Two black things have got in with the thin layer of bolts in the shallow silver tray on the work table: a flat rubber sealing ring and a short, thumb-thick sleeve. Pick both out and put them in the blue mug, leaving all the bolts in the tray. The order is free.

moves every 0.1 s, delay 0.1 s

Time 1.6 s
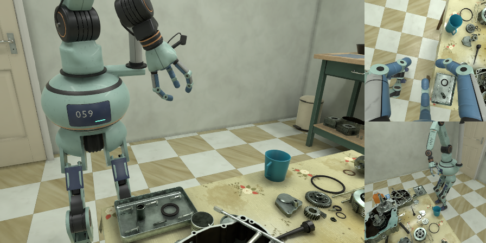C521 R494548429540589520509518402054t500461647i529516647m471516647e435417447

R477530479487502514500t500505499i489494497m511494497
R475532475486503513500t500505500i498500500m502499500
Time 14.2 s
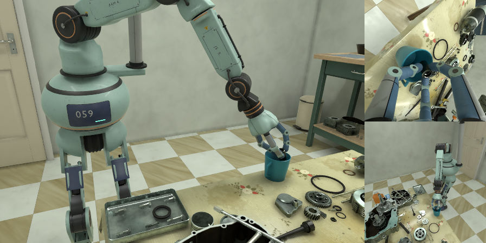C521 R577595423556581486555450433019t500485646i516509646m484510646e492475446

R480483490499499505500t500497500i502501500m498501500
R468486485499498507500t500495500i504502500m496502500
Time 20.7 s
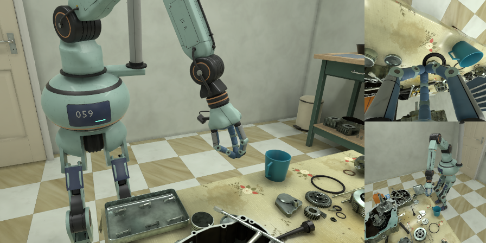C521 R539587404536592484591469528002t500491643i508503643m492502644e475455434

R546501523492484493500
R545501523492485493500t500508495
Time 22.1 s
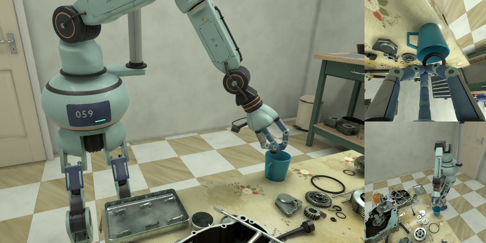C521 R575591420556581485569465563002t500491643i508503643m492502643e489470445

R502509501t500504498m510497495
hold
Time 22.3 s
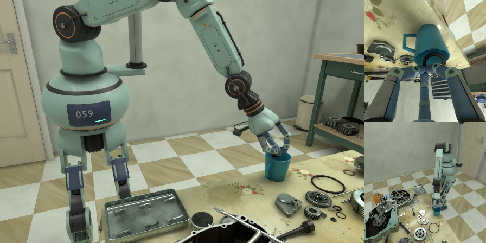C521 R576594420556582485569465563002t500491643i508503643m492502643e491473445

hold
hold
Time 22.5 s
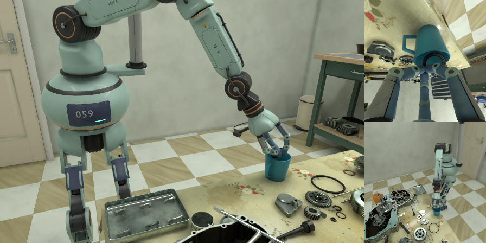C521 R576594420556581485569465563002t500491643i508503643m492502644e491474445

R500496500t500498500i497500498m503501498
R501481500t500487502i509507501m491508501
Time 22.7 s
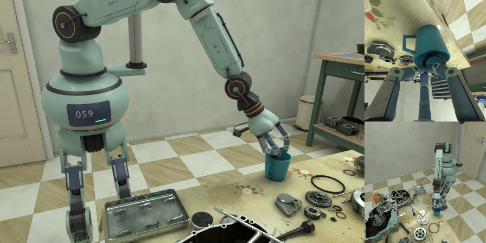C521 R576594420556581485569465563002t500491643i508503643m492502644e491474445

R501465500500499501500t500481503i517512503m483513503
R500453500t500483503i517511503m482512503
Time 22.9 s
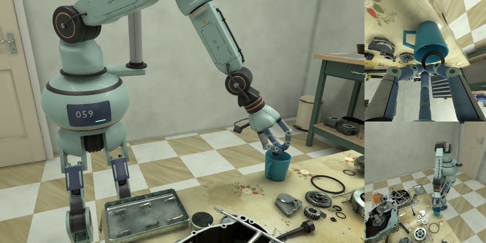C521 R576589420556581485569465564012t500483644i512506644m489506644e490471445

R500449500500499500500i511507502m488507502
R500451500
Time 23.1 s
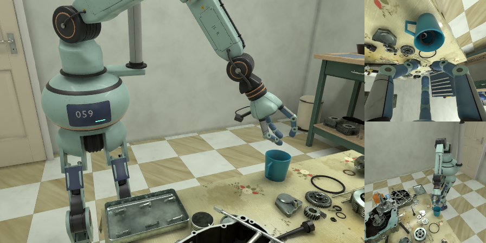C521 R576578420556582485568465564039t500472646i523513646m477514646e487464446

R500459500
R500477500t500499500
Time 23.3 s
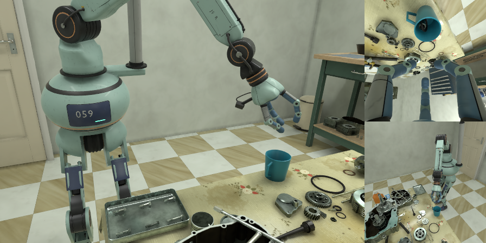C521 R576568420556581485568465564044t500470647i526515646m474515647e484456447

R501492500
hold
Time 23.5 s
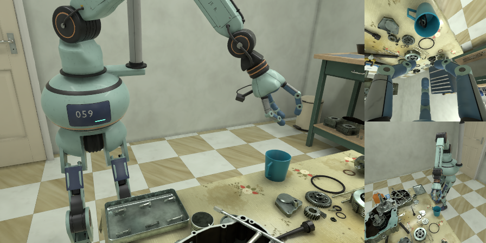C521 R576564420556581485568465564044t500470647i526515646m474515647e482452448

hold
hold
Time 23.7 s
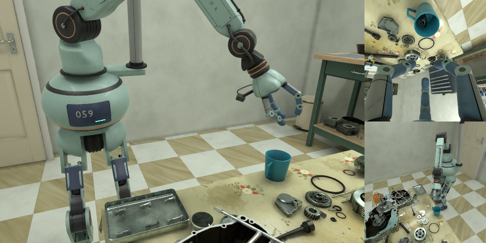C521 R576564420556582485568465564045t500469647i526515646m474515647e482452448

hold
hold
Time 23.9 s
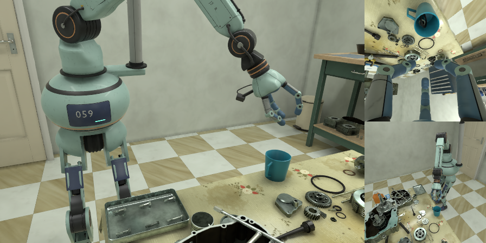C521 R576564420556582485568465564045t500469647i526515646m474515647e482452448

hold
hold
